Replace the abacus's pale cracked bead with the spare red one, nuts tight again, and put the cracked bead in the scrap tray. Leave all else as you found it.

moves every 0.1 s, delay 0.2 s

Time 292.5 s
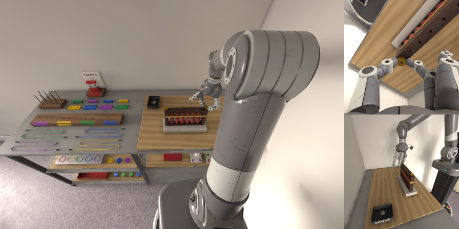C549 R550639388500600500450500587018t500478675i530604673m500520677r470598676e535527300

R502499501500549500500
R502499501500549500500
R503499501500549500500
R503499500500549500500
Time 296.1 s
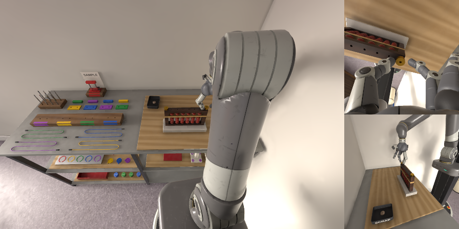C549 R551639389500600500590500544033t500470676i530621660m500527678r470623659e531528301

R500500500500452500500
R500500500500452500500i500503497
R499500500500451500500
R499500500500451500500
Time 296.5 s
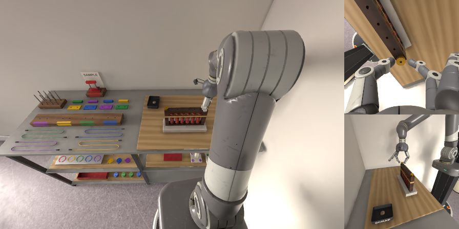C549 R551639389500600500535500594033t500470676i530622660m500527678r470623659e533528301

R500500499499452500500
R500500499499452500500i500503497
R500500500500452500500
R500499500500452500500
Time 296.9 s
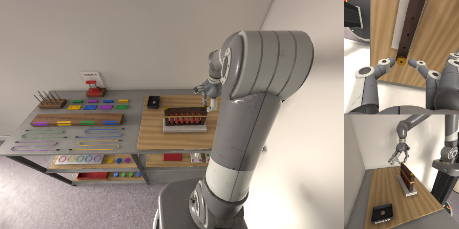C549 R551639388500600500461500592033t500470676i530621661m500527678r470623659e535528300

R500499499500451500500i500503497
R500500499500451500500
R500500499500452500500i500503497
R501500500500452500500t500505500i500506495m500495500
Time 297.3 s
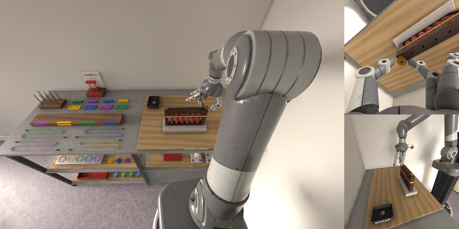C549 R551638388500600500408500539033t500470676i530619662m500527678r470623659e537527300

R501500500500452500500
R501500500500451500500m500495500
R500500500500451500500t500505500m500495500
R500500500499455500500t500501500m500499500
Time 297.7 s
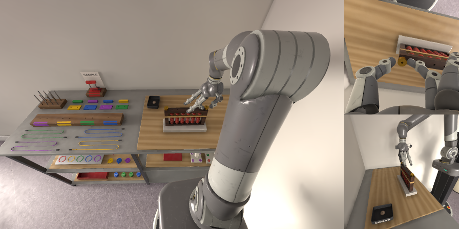C549 R551638388500600500410500457025t500474676i530624658m500523678r470623659e539527299

R500500500499473500500t500503499i500499500m500494498r500501499
R501500500500491500500t500506498i500496503m500489496r500497502
Rt500511496i500492506m500482493r500493506
Ri500492506r500491507
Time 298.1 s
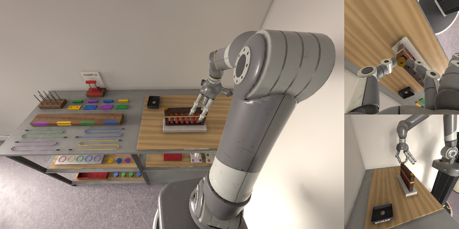C549 R551639388500600500436500423022t500476676i530623659m500522678r470623659e540527299

R500500500500504500500i500495504m500483494r500493505
R500499500500522500500t500510497i500497502r500494504
R500499500500540500500r500494504
R500500501500547500500i500499501r500493504
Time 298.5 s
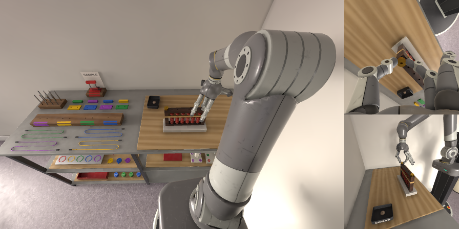C549 R551639388500600500431500427019t500478675i530609670m500520677r470612667e540527299

R500499501500549500500i500497502r500493504
R500499501500549500500
R500500501500549500500i500498501r500494503
R501500501500549499500
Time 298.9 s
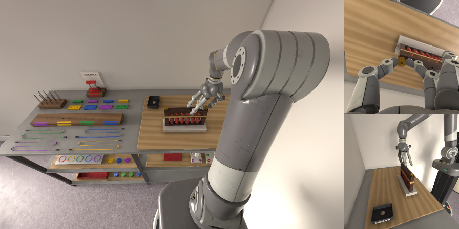C549 R551639388500600500400500501019t500478675i530607671m500520678r470604672e538527300

R501499502500549499500i500499500r500495502
R501499502500548500500i500497501r500496502
R501500501501548500500i500496502r500496502
R502500501501549500500i500495503r500496501
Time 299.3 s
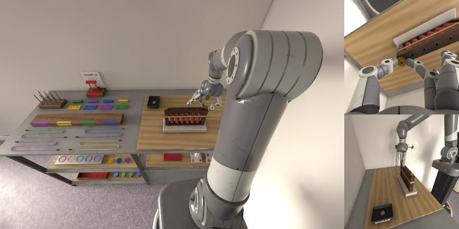C549 R550639388500600499422500562018t500478675i530605671m500520678r470598675e537528300

R502499501500549500500i500494503
R502500501500549500500
R502500501500549500500
R503499501500548500500i500497501
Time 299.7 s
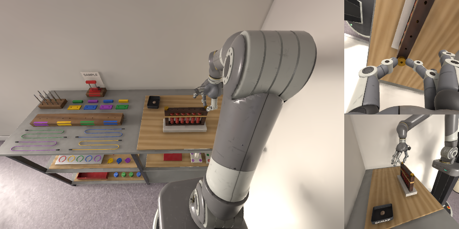C549 R550639388500600500496500600018t500478676i530598675m500520678r470594676e535528300

R503500501500548499500
R503500500500549499500
R503500500500549500500
R503500500500549500500
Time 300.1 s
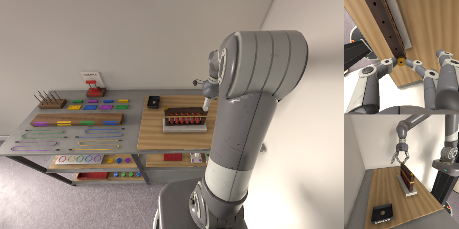C549 R551639389500600500565500576018t500477676i530595676m500519678r470594676e533528301

R503500500500549500500
R502500499500549500500
R502500499500548500500
R502500499500548499500e490501501
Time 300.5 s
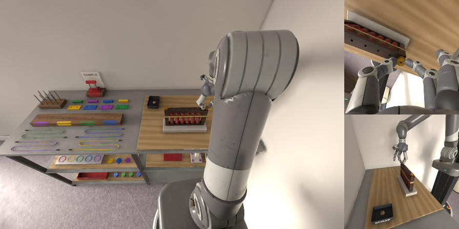C549 R551639389500600500598500519018t500476676i530595676m500518677r470594676e530528301

R502500499500549499500i500499500m500486495
R502500499500550500500
R502499499500550500500t500512495
R502499499500551500500
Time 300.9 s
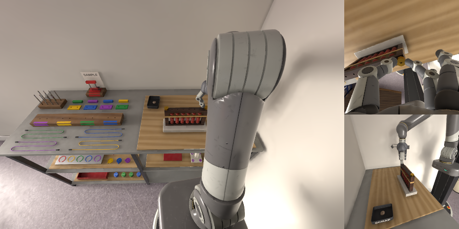C549 R551639388500600500585500447018t500476676i530594676m500518678r470594676e527528302

R501500499500551500500t500512496m500487495
R501500499500551499500t500505499m500494498
R501499500499551499500t500499500m500499500
R501499500500539500500t500498500m500501500
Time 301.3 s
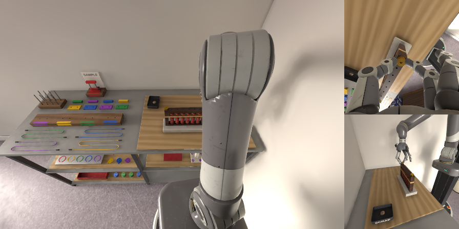C549 R551639388500600500522500402018t500477676i530594676m500519678r470594676e523529302

R501500500500519500500t500497500m500502500
Rt500496500m500503499
Rt500494500i500510495m500507499r500510495
R499500500500487500500t500496500i500520489m500506500r500516492
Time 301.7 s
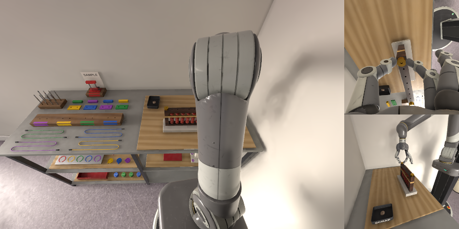C549 R551638388500600500475500403023t500474676i530594676m500521678r470594676e520529303

R500500499500466500500t500498500i500518490r500522488
R501500500500453500500i500516490r500516490
R501500501500449500500i500512491r500513490
R500500501500449500500i500510492r500509492
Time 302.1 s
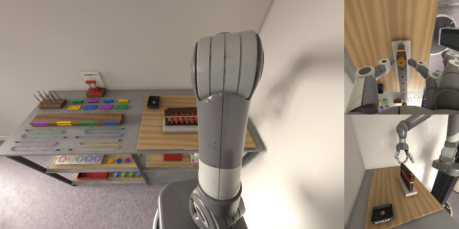C549 R551639388500600500510500400033t500470676i530612667m500527678r470612667e523529303

R500500500500449501500i500507494r500507494
R501500500500449501500
R501500500500451500500
R500500500500452500500i500501499r500501499
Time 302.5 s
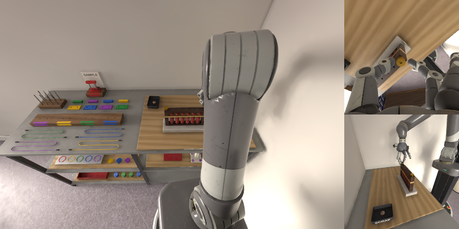C549 R551639388500600500578500437034t500470676i530623658m500527678r470623658e527528302

R500500500500452500500
R500499501500452500500
R499500500500451500500
R499500500500451500500
